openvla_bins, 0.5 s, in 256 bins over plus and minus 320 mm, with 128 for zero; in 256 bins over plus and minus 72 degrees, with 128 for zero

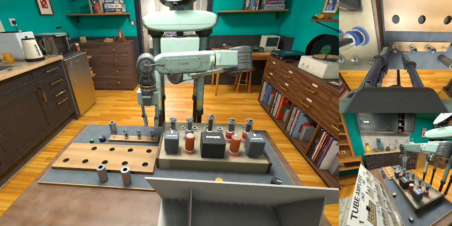R -78 39 764, 2 88 48, -100 -2 8, 32. Base. Camera 514, -2 -88 -48

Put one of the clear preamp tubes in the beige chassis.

128 131 130 128 128 128 68 128 128 128
